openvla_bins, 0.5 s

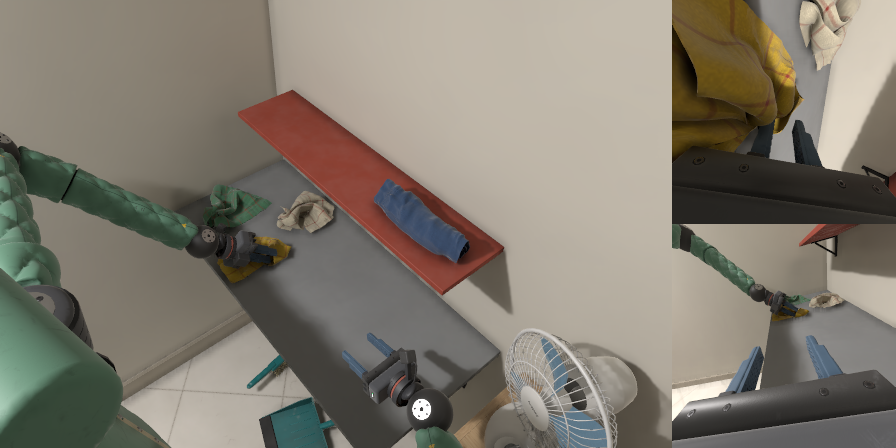R 52 270 1129, -61 -44 66, 78 -45 43, 60. L -190 91 1479, 78 21 59, 58 -60 -55, 26. Base. Camera 1164, 0 -69 -72

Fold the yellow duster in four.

128 128 128 128 128 128 139 132 125 131 128 128 128 59 128 128 128
